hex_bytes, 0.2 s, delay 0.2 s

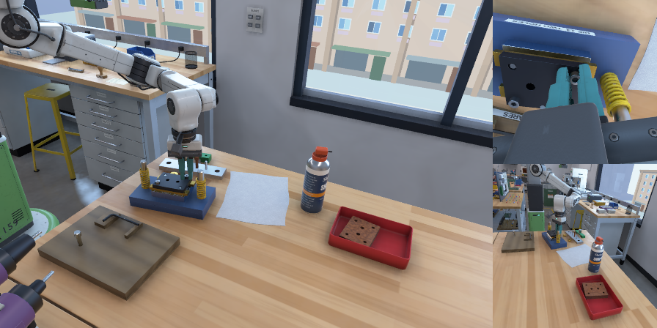R -156 577 890, 0 100 0, 99 0 10, 12. Base. Camera 667, 2 51 86, 100 -4 0

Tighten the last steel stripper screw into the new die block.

7F57FD807809805D88EE8800800800
